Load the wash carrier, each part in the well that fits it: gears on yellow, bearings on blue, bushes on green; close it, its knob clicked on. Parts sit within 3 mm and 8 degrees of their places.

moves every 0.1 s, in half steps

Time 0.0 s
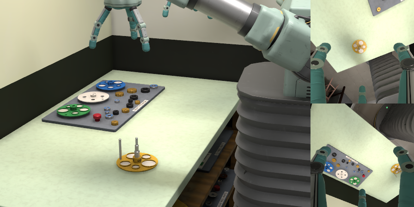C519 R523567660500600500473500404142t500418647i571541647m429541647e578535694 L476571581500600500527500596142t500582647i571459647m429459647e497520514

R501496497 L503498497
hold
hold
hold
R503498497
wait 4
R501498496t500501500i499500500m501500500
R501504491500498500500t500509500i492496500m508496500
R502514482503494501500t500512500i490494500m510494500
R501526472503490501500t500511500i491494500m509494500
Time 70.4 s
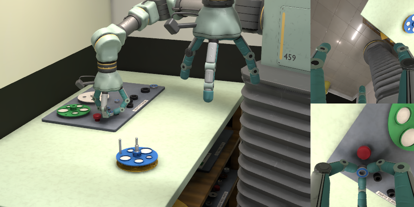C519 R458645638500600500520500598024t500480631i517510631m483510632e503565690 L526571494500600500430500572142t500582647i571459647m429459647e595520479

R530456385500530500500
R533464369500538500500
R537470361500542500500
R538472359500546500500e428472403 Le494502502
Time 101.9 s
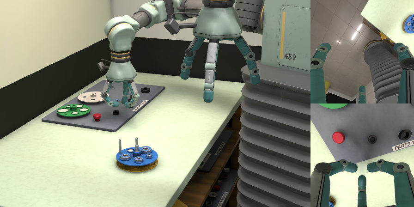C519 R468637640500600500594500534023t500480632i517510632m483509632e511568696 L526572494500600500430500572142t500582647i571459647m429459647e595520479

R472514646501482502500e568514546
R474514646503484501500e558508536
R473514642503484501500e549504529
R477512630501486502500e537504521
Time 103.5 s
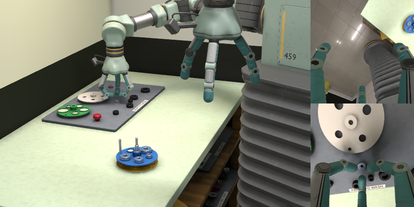C519 R461644680500600500588500548023t500480632i517510632m483509632e526571705 L526571494500600500430500572142t500582647i571459647m429459647e595520479

R502522499
R502518499t500504500i497498500m503498500
R502512499i496498500m504498500
R503508501t500504500i496498500
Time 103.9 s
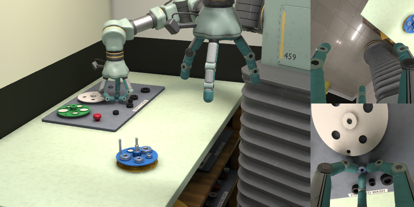C519 R461647680500600500588500548019t500483632i515509632m485508632e525572705 L526571494500600500430500572142t500582647i571459647m429459647e595520479

Rt500504500i496498500m504498500
Ri496498500m504498500
Rt500503500
R504496499t500500499i498499498m502499498
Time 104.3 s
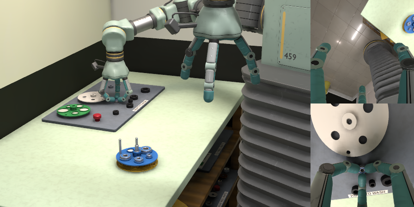C519 R460648680500600500588500548013t500486633i512507633m488507633e525572705 L526571494500600500430500572142t500582647i571459647m429459647e595520479

R505490496t500502498i495497496m504498496
R506480487m505497496
R510474462500508500500t500505497i493496496m507496496
R513472431498516501500t500504498i494497497m505497497e484504491
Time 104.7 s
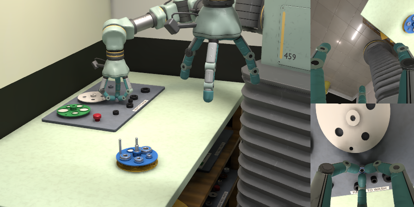C519 R461646677500600500589500546013t500485632i512507633m488507632e525571705 L526571494500600500430500572142t500582647i571459647m429459647e595520479

R521478399500526500500
R524482379500532500500
R527486365500538500500
R528486360500542500500
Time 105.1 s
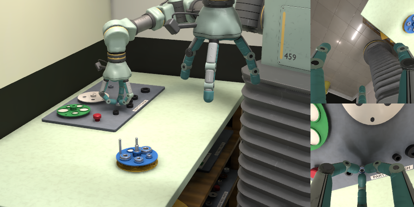C519 R464644659500600500595500530013t500485632i512507633m488507632e520572702 L526571494500600500430500572142t500582647i571459647m429459647e595520479

R530488359498544501500e429492451
R528486360498546501500e422482443
R528486360498546501500e417470436
R528486360500548500500e408458423
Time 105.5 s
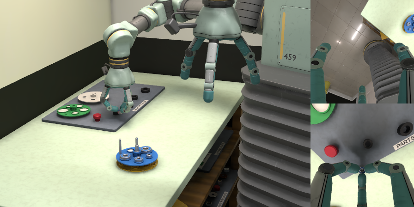C519 R467642637499600500600500507013t500485632i512507633m488507632e509569695 L526571494500600500430500572142t500582647i571459647m429459647e595520479

R530488359500548500500
R532490359499548498500
R532490359497548499500
R530488359498548501500
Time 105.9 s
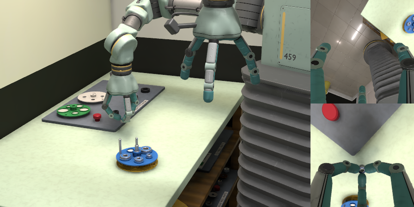C519 R471641615500600501598500481013t500485632i512507633m488507632e494562681 L526571494500600500430500572142t500582647i571459647m429459647e595520479

R530488359498546501500
R529488357498546501500
R529488357498544501500
R529490362500542500500
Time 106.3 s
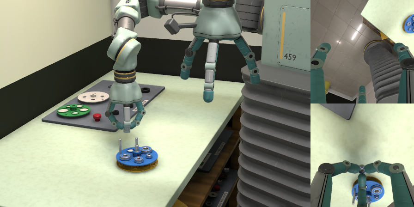C519 R474640595500600500592500461013t500485632i512507633m488507632e482558661 L526571494500600500430500572142t500582647i571459647m429459647e595520479

R527492375500536500500
R525496393499530498500
R519502423497520499500
R514506450498512501500
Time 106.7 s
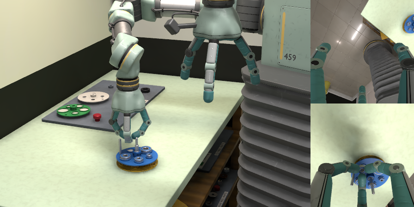C519 R478639576500600500583500445013t500485632i512507633m488507632e477557644 L526572493500600500430500572142t500582647i571459647m429459647e595520479

R508506474
hold
hold
hold
hold
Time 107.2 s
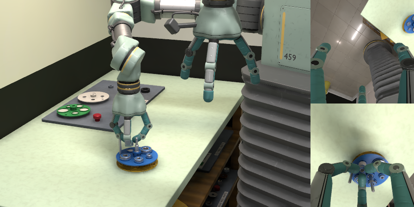C519 R478640574500600500583500444013t500485632i512507633m488507632e476558640 L526571494500600500430500572142t500582647i571459647m429459647e595520479

R504502499
R504508501
R504514501
R504516501
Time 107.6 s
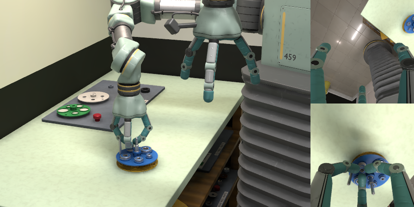C519 R478642574500600500583500444013t500485632i512507633m488507632e476559640 L526571494500600500430500572142t500582647i571459647m429459647e595520479

R504514499i494496495m505497497
R504510499i495497497m504498498
R502506499t500501499i498499499m501499499
R503504501t500499500i501500500m499500500
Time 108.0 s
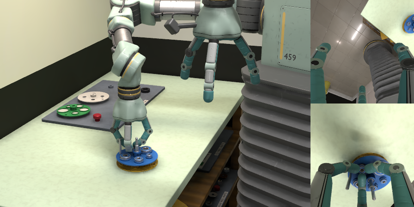C519 R478644574500600500583500444013t500485632i512507633m488507633e476560640 L526571494500600500430500572142t500582647i571459647m429459647e595520479

Rt500497500i502501500m498501500
R503498501t500496500i503502500m497502500
R503486501t500498500i503502500
R501472504t500499500
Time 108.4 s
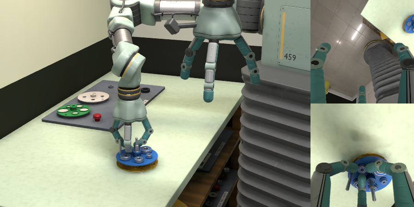C519 R478644574500600500583500444019t500482632i515508633m485508632e476560640 L526571494500600500430500572142t500582647i571459647m429459647e595520479

R491448516m499501500
R479432535
R460434566500496500500
R442448593500490500500t500496500i504502500m497502500
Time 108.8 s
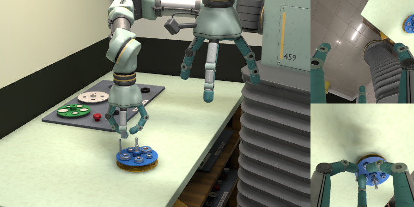C519 R474635580500600500583500444020t500482632i516509633m484509633e477556646 L526571494500600500430500572142t500582647i571459647m429459647e595520479

R430470613500484500500m496502500
R425486621500478500500m497502500
R422500624502476499500
R422506624502474499500
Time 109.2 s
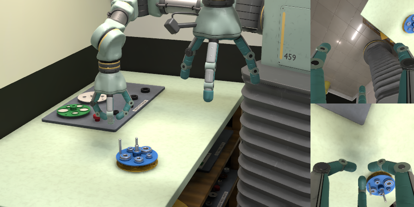C519 R464633596500600499588500452028t500478632i519511633m481511633e483557662 L526571494500600500430500572142t500582647i571459647m429459647e595520479

R422508624501472502500
R422510626501472502500
R422510626501472502500
R421510627501472502500
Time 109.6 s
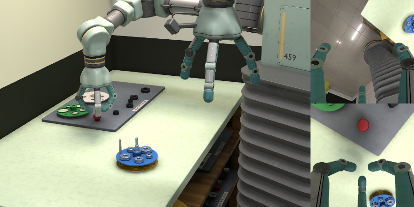C519 R450635618500600500595500467028t500478632i519511633m481511633e489560674 L526571494500600500430500572142t500582647i571459647m429459647e595520479

R421510627500472500500
R420510625500472500500
R422510624503472501500
R423508622501474502500
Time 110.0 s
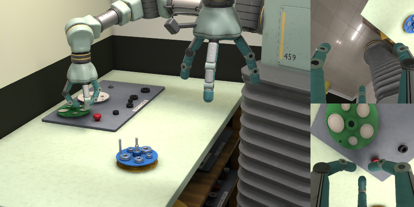C519 R437637638501600500598499482028t500478632i519511633m481511633e493562679 L526571494500600500430500572142t500582647i571459647m429459647e595520479

R432508612501478502500
R440506598501482502500
R456502573501486502500
R469500550501490502500
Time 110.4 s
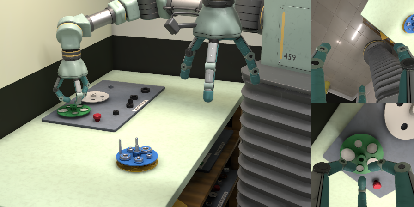C519 R428639653500600499600500491028t500478632i519511633m481511633e492562678 L526571494500600500430500572142t500582647i571459647m429459647e595520479

R484498527
hold
hold
R503496501
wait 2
R504504501
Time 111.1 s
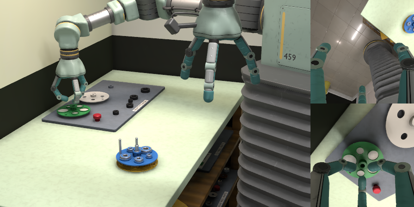C519 R426639655500600500600500493028t500478632i519511633m481511633e492562677 L526571494500600500430500572142t500582647i571459647m429459647e595520479

R504512501
R504522501
R504524499
R504524499
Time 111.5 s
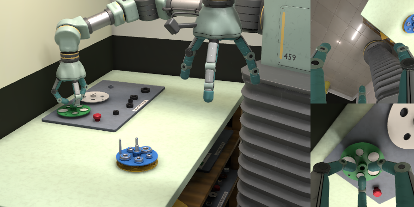C519 R426642655500600500600500493028t500478632i519511633m481511633e491563677 L526571494500600500430500572142t500582647i571459647m429459647e595520479

R504520499t500505500i496498500m504498500
R503514501i495498500
R504508501t500505500i495498500m504498500
Rt500504500i495498499m504497500
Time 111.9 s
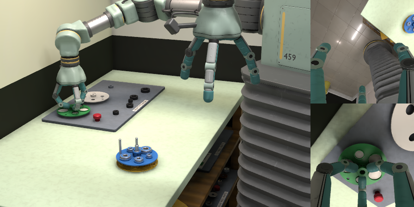C519 R426645655500600500600500493021t500482632i516509633m484509633e491563676 L526571494500600500430500572142t500582647i571459647m429459647e595520479

Rt500500499i497498498m503499498
Rt500503497i494496495m506497496
Rt500506495i490494493m509495493
R504488499
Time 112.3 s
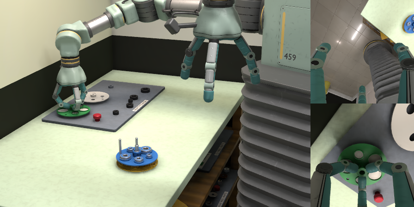C519 R426646655500600500600500493019t500483631i515508632m485509632e491563676 L526571494500600500430500572142t500582647i571459647m429459647e595520479

R508476493t500506497
R520460474500508500500i491496495
R537454448500516500500
R553456423500530500500
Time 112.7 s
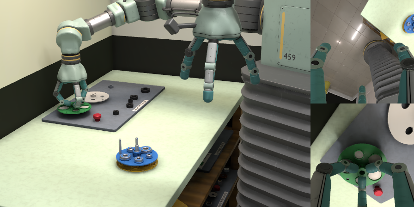C519 R428642652500600500599500490018t500483631i515508632m485509631e492563678 L526571494500600500430500572142t500582647i571459647m429459647e595520479

R564462407500540500500
R568468401500546500500
R570472400500548500500
R567476403500550500500
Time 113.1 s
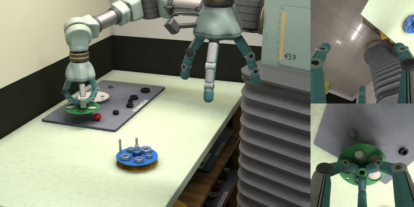C519 R438637637500600500595500468018t500483631i515508632m485509631e493562679 L526571494500600500430500572142t500582647i571459647m429459647e595520479

R566478406500550500500e483486476 Le494504502
R564478407500550500500
R565476408500550500500
R563478411499550498500
